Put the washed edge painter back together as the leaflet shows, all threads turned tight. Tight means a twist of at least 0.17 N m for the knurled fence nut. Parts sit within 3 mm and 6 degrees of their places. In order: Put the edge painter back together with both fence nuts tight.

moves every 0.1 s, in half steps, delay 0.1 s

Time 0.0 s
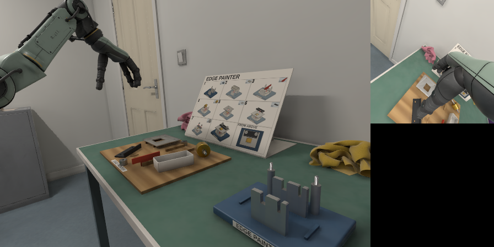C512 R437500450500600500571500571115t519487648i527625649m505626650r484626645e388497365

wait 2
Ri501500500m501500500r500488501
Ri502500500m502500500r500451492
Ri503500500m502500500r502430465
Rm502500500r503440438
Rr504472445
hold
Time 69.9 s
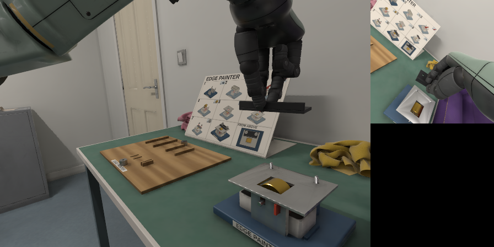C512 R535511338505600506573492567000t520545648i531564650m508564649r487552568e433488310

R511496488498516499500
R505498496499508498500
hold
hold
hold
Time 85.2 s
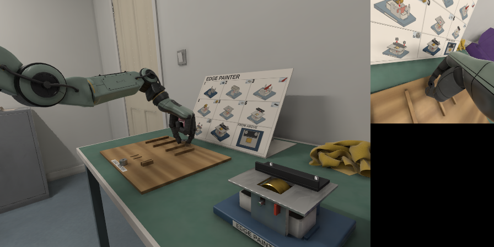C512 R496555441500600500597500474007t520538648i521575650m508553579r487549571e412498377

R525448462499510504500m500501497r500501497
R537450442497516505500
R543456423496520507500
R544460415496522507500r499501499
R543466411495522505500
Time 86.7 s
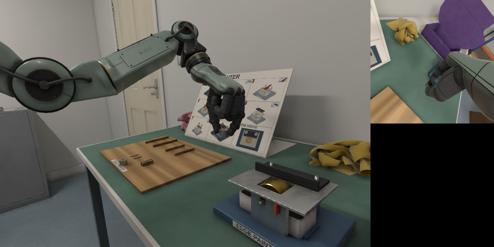C512 R524532376493600497573503432007t520538648i521575650m508554576r486551567e433499353

R542506407499516496500
R541508411498516494500
R536512423500514494500
R531512439501512496500
R523508456499508498500
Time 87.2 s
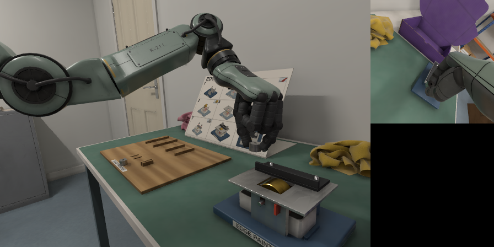C512 R536535351497600498562501422007t520538648i521575650m508554576r486551567e438499342

R517506470499504498500
R508504485499502498500
hold
hold
hold
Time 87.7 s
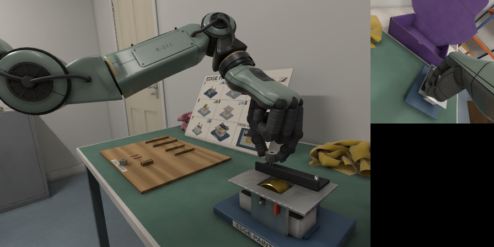C512 R540537344498600498559500419007t520538648i521575650m508554576r486551567e440498338

hold
R498502501
R498504501
R498506501
R500510500502500499500
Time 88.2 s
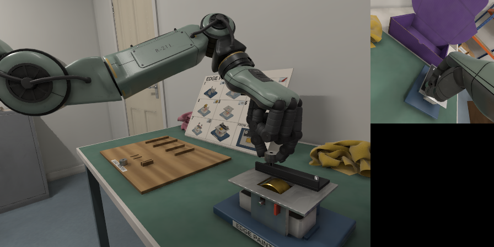C512 R539537344498600498559500419007t520538648i521575650m508554576r486551567e440498339

R500508500
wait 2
Rt501506498i501494498m500500501r500500501
Rt500496500i500504500m500500503r500499502
Rt498495500i502505500m500500504r500499503
Rt492498500i507502500r500499503
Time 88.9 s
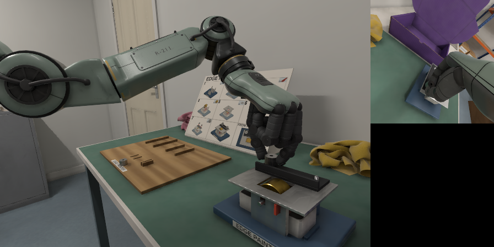C512 R539538344498600499559500419008t520537648i521576649m508554577r486551568e440499338

R500500500t486503500i512497500m500500503r500500503
Rt485507500i514493500r500500502
Rt490509500i509492500r500500502
Rt499509500i502491499m500500501
Rt507511499i495489498m500500502
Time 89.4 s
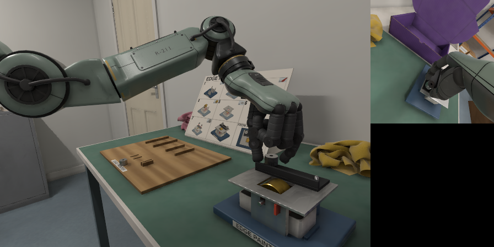C512 R539538344498600499559500419004t503540648i537573650m508553581r486550572e440499338

Rt510512498i493488496r500500501
Rt511507500i495492498
Rt511507499i496493497
Rt512507499i495493497
Rt512507497i494493496
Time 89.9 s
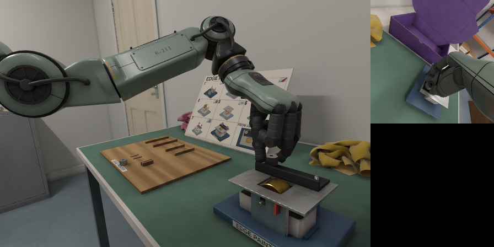C512 R539538344498600499559500419000t506544649i534569650m508553583r486550573e440499338

Rt513508497i493492496
Rt514509496i494491496m500500501
Rt513511496i494490496r500500501
Rt512513496
hold
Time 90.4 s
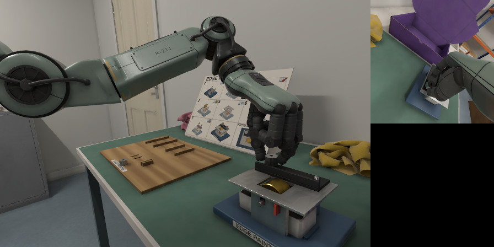C512 R540538344498600499559500419006t516538649i525574650m508553584r486550574e440499338

Rt503500500i498501500
Rt501496500i498504500
Ri499505500
Rt495497500i504503500
Rt488501500i511499500
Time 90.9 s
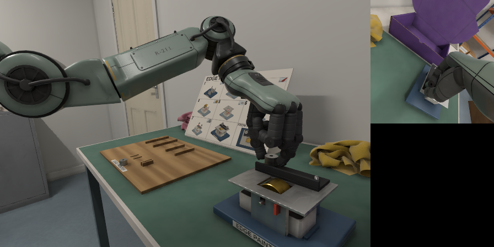C512 R539538344498600499559500419012t521535649i521578650m508554584r486550574e440499338

Rt483506500i515494500
Rt486509500i513492500
Rt494510499i505491499
Rt504511499i498490498
Rt510512498i494488497
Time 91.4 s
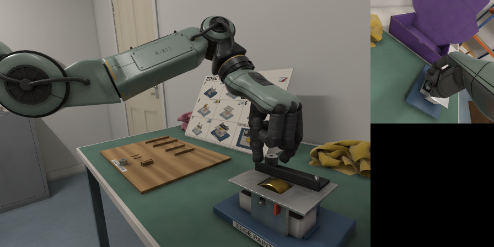C512 R539538344498600499559500419002t503542649i538572650m508554584r486550574e440499338

Rt511507500i494492498
R500500500t511507499
Ri495493497
Rt512507498i495493497
Rt512508497i494492496
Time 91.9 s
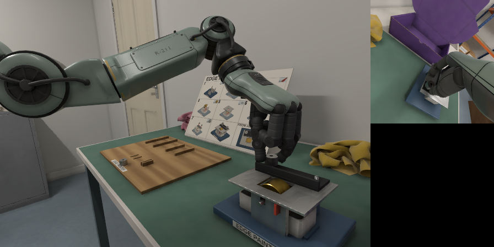C512 R539538344498600499559500419000t507543649i533569650m508554584r486550574e440499338

Rt513509497i493492496
Rt513510496i494491496
Rt513512496i495489496
Rt511513496
Rt505500500i497501500
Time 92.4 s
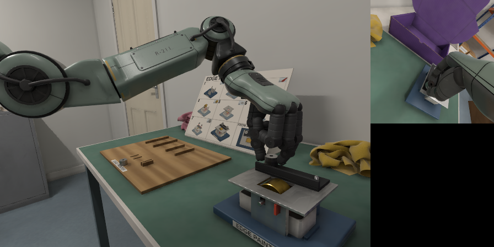C512 R539538344498600499559500419007t516538649i524575650m508554584r486550574e440499338

Rt502498500i498503500
Rt501496500i499504500
Rt498497499i502503499
Rt491499500i508500500
Rt485504500i514496500
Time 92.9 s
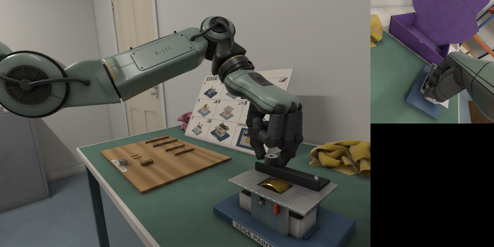C512 R539538344498600499559500419012t521535649i521579650m508554584r486550574e440499338

Rt484508500i515492500
Rt491509499i509492499
Rt500510499i501491499
Rt508512499i495489498
Rt510512499i493488497
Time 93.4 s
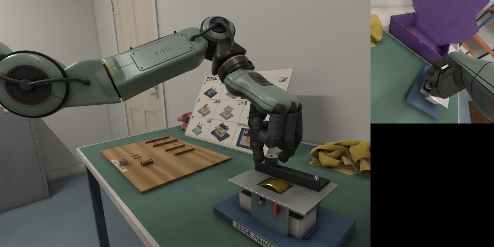C512 R539538344498600499559500419000t504543648i537570649m508554584r486550574e440499338

Rt511507500i495493498
Rt511506499i495493497
Rt512507498i495493496
Rt512508497i494493496
Rt512509497i493492496
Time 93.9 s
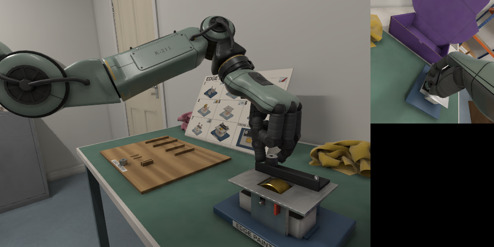C512 R539538344498600499559500419000t508543649i533570650m508554584r486550574e440499338

Rt512510496i493491496
Rt512511496i494490496
Rt511512496
Rt509513496i499488497
Rt503499500i498502500
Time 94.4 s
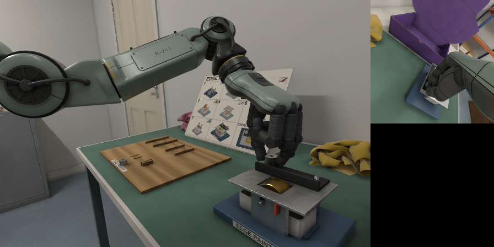C512 R539539344498600499559500419007t518538649i522575650m508554584r486550574e440499338

Rt502496500i499505500
Rt500495500
Rt494497500i505502500
Rt487502500i512498500
Rt483507500i515493500
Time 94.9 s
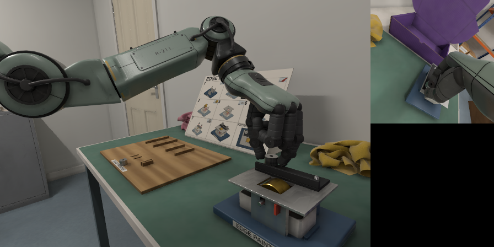C512 R539538344498600499559500419014t520534649i522579650m508554584r486550574e440499338

Rt488509500i512491500
Rt496510499i504491499
Rt506511499i497490498
Rt510512498i493488496
Rt511508500i494492498
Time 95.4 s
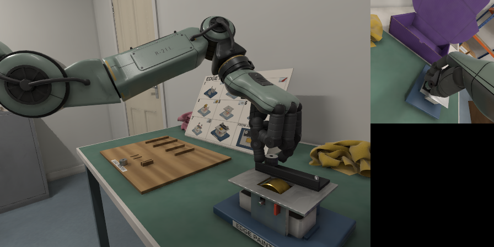C512 R539538344498600499559501419000t504544648i536568649m508554584r486550574e440499338

Rt511507499
Rt511507499i495493497
Rt512508497i495493496
R500502500t512509497i494492496
Rt513510496i494492496
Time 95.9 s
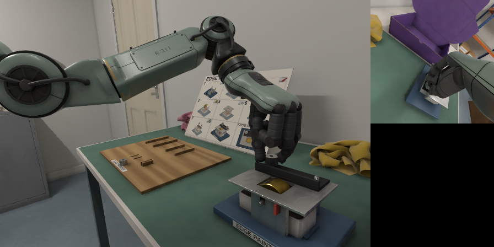C512 R539538344498600499559500419001t509542649i532571650m508554584r486550574e440499338

Rt512511496i494490496
Rt511512496i495489496
Rt509513496
Rt504500500i498501500
Rt502497499i499504500
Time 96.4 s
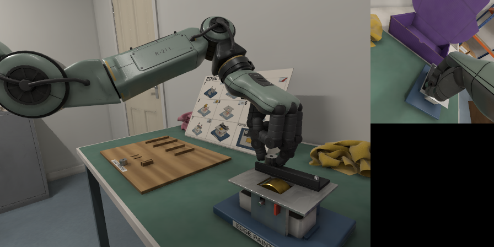C512 R539539344498600499559500419007t519538649i522574650m508554584r486550574e440499338

Rt501496500i499505500
Rt497497500i503503500
Rt489500500i509500500
Rt484505500i514495500
Rt485508500i514492500
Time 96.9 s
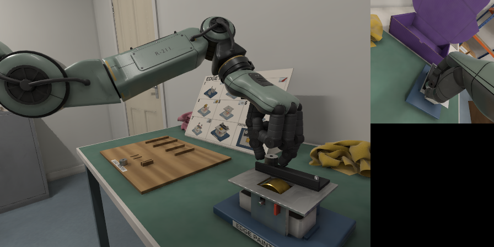C512 R539539344498600499559500419013t517534649i525579650m508554584r486550574e440499338

Rt492509500i507492500
Rt502511499i499490498
Rt509512499i494488497
Rt510512498i494488496
Rt511507499i495492497
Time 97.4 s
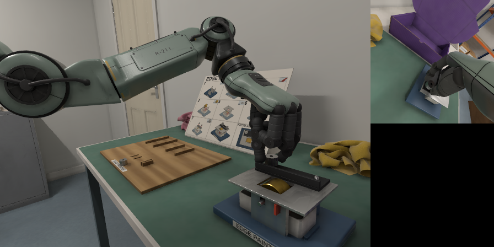C512 R539539344498600499559501419000t505545649i535568649m508554584r486550574e440499338

Rt511507499i495493497
Rt512507498i494493497
Rt513508497i494493496
Rt513509496i494492496
Rt513511496i494491496
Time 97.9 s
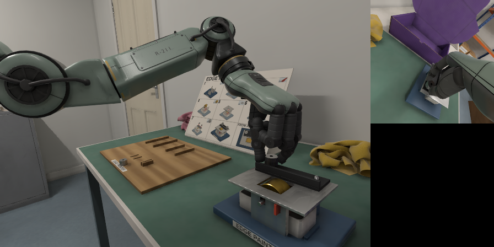C512 R539539344498600499559500419002t510541649i531571650m508554584r486550574e440499338

Rt511512496i494490496
Rt510513496
Ri499488497
Rt502498499i498503500
Rt501495500i499505500
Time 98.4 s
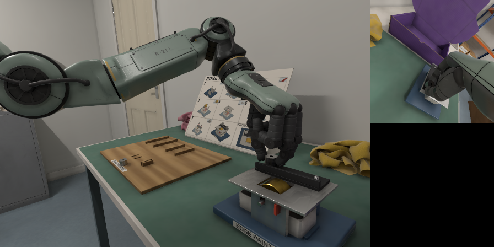C512 R539539344498600499559500419007t521538649i521575650m508554584r486550574e440499338

Rt498496500i500505500
Rt492498500i506502500
Rt486503500i513497500
Rt484507500i516493500
Rt489509500i511491500
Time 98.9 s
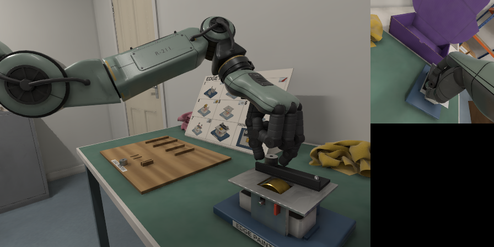C512 R539539344498600499559500419012t514535648i527579650m508554584r486550574e440499338

Rt498510500i502491499
Rt506512499i495489497
Rt510512498i493488496
Rt511507499i495492498
Rt511507499
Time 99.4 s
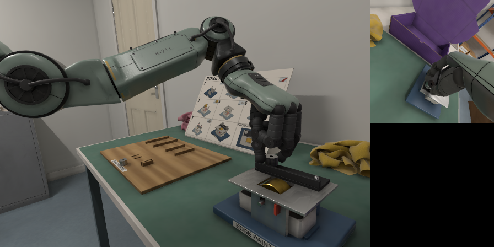C512 R539539344498600499559501419000t505545649i535568649m508554584r486550574e440499338

Rt512507499i495493497
Rt512508497i494493496
Rt512509497i493492496
Rt513510496i494491496
Rt512511496i494490496
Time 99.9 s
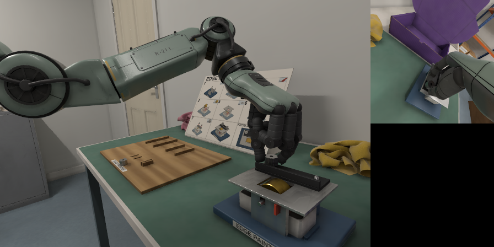C512 R539539344498600499559500419004t511540649i530572650m508554584r486550574e440499338

Rt511513496i495489496
hold
Rt503499500i498502500
Rt501496499i499505500
hold
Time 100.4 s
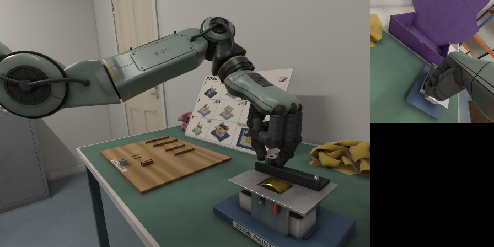C512 R539539344498600499559500419007t520538649i521575650m508554584r486550574e440499338

Rt495497500i504503500
Rt489501500i511499500
Rt484506500i515494500
Rt486509500i514492500
Rt494509500i506491499
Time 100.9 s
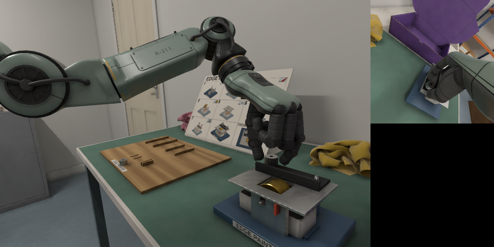C512 R539539344498600499559500419010t510536648i531577650m508554584r486550574e440499338

Rt504511499i498490498
Rt510512499i493488497
Rt511508500
Ri495493498
Rt511507499i495493497
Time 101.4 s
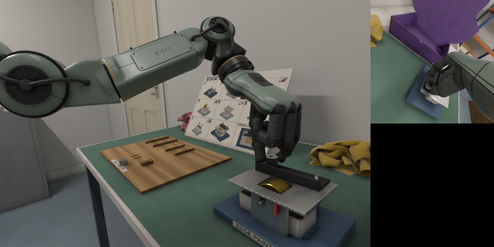C512 R539539344498600499559500419000t506544649i535568650m508554584r486550574e440499338

Rt511508498i494493497
Rt513508497i494493496
Rt513509496i493492496
Rt513511496i494491496
Rt511512496i494489496
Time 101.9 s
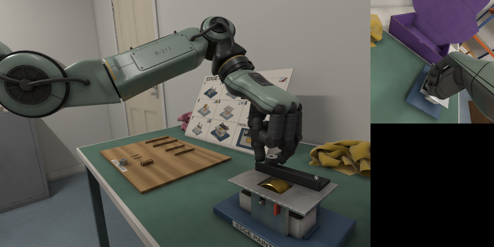C512 R539539344498600499559500419005t513540649i528573650m508554584r486550574e440499338

Rt509513496
Rt503500499i497501500
Rt502497499i500503500
Rt501496500i499505500
Rt498497500i502504500
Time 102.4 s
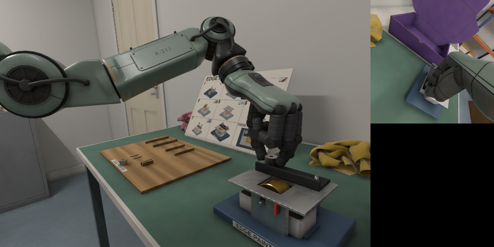C512 R539539344498600499559500419009t521537648i521576650m508554584r486550574e440499338

Rt491499500i508501500
Rt485504500i514496500
Rt484508500i515492500
Rt490509500i509491500
Rt500510499i501490498
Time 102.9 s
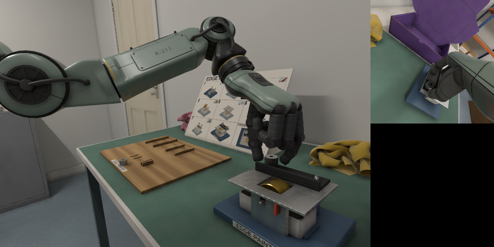C512 R539539344498600499559500419008t507537649i535576650m508554584r486550574e440499338

Rt508512499i494488497
Rt510512498i493488496
R500500500t511507500i495493498
Rt511507499i495493497
Rt512507498i495493497
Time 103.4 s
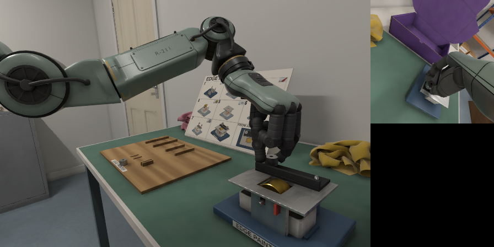C512 R539539344498600499559500419000t506545649i534568649m508554584r486550574e440499338

Rt512508497i494493496
Rt513509497i494492496
Rt513510496i493491496
Rt512512496i494490496
Rt510513496i495489497
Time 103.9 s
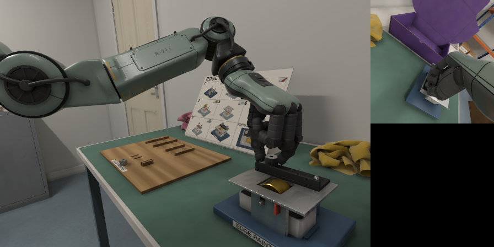C512 R539539344498600499559500419005t514539649i527573650m508554584r486550574e440499338

Rt508513496
Rt503499500i498502500
Rt501495500i499505500
Rt499495500i500505500
Rt494498500i506502500
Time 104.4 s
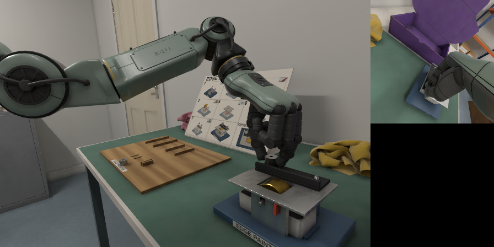C512 R539539344498600499559500419010t521537649i521577650m508554584r486550574e440499338

Rt487502500i512498500
Rt484507500i515493500
Rt487509499i511492499
Rt496510499i504491499
Rt505511499i497489498
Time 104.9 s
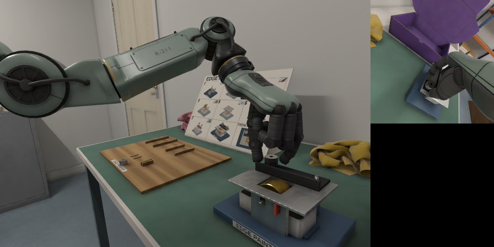C512 R539539344498600499559500419005t504539649i536574650m508554584r486550574e440499338

Rt510512499i494488497
Rt511508500i494492498
Rt511507499i495493497
Rt511507499i495493497
Rt512508497i495493496
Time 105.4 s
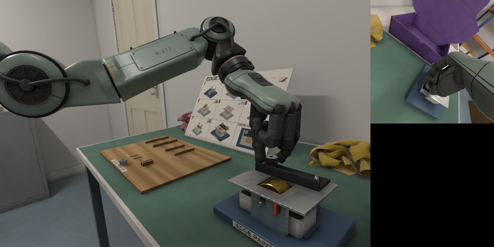C512 R539539344498600499559500419000t507544649i534569650m508554584r486550574e440499338

Rt513509497i494492496
Rt513510496i493491496
R500500500t512511496i493490496
Rt511512496i495489496
Rt509513496
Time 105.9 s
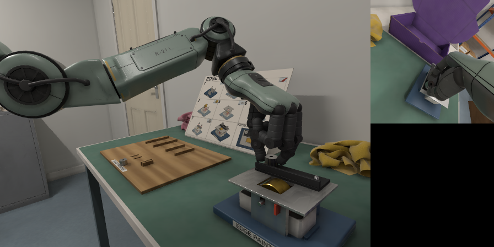C512 R539539344498600499559500419006t516539649i525574650m508554584r486550574e440499338

Rt503500500i498501500
Rt502497499i499504500
Rt501495500i499505500
Rt497497500i503503500
Rt489500500i509500500
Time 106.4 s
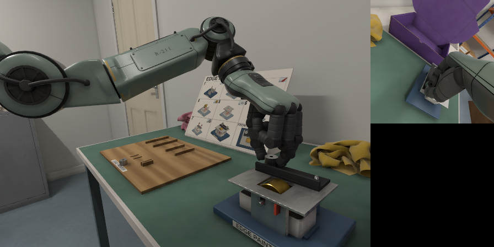C512 R539539344498600499559500419011t521536648i521578650m508554584r486550574e440499338

Rt484505500i514495500
Rt485509500i514492500
Rt492509500i507491500
Rt502511499i500490498
Rt509512499i494488497
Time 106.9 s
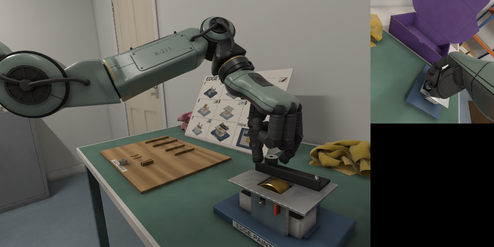C512 R539539344498600499559500419002t503541649i537572650m508554584r486550574e440499338

Rt510512498i494489496
Rt511507499i495493497
Rt511507499i495493497
Rt512507498i494493497
Rt513508497i494493496
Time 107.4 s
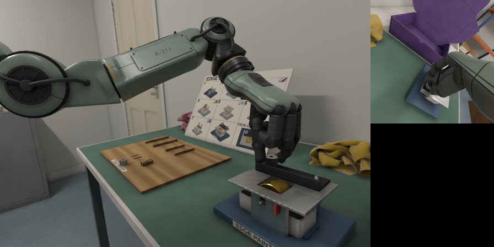C512 R539539344498600499559500419000t507543649i534569649m508554584r486550574e440499338

Rt513509496i493492496
Rt513511496i494491496
Rt511512496i494489496
Rt509513496
Rt508513496i499488497
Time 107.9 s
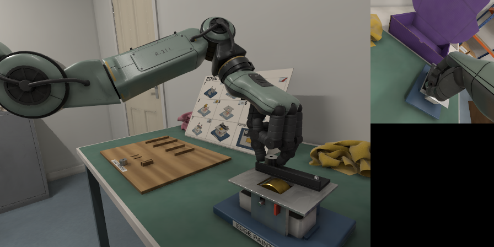C512 R539539344498600499559500419006t517538649i524574650m508554584r486550574e440499338

Rt502498499i499503500
Rt501495500i499505500
Rt498496500i500505500
Rt492498500i506502500
Rt486503500i513497500
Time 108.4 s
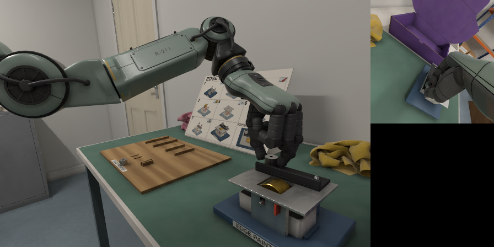C512 R539539344498600499559500419012t521535648i521579650m508554584r486550574e440499338

Rt484507500i516493500
Rt489509500i511491500
Rt498510500i502491499
Rt506512499i495489497
Rt510512498i493488496
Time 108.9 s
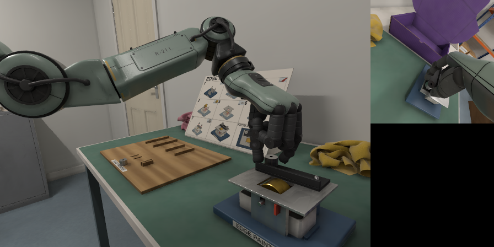C512 R539539344498600499559500419000t503543649i538570650m508554584r486550574e440499338

Rt511507499i495492498
Rt511507499
Rt512507499i495493497
Rt512508497i494493496
Rt512509497i493492496
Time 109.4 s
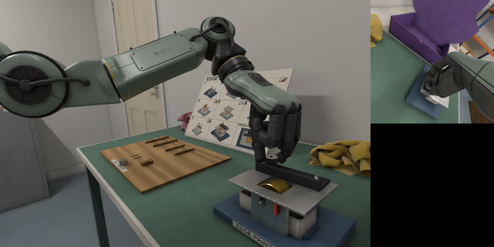C512 R539539344498600499559500419000t508542649i533569650m508554584r486550574e440499338

Rt512510496i493491496
R500500500t512511496i494490496
Rt511513496i496489496
hold
Rt503499499i498502500
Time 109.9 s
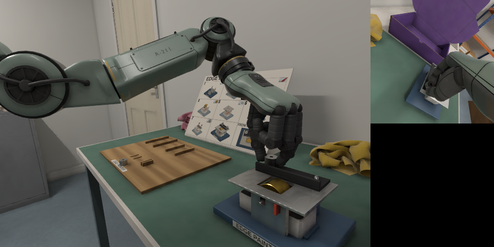C512 R539539344498600499559500419007t518538649i523574650m508554584r486550574e440499338

Rt502496499i499505500
Rt501496500i499505500
Rt496497500i504503500
Rt488501500i511499500
Rt483506500i515494500
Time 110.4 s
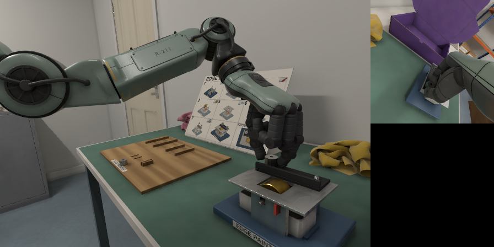C512 R539539344498600499559500419013t521534648i522579650m508554584r486550574e440499338

Rt485509500i513492500
Rt494510500i505491499
Rt504511499i498490498
Rt510512499i494488497
Rt511508499i494491498
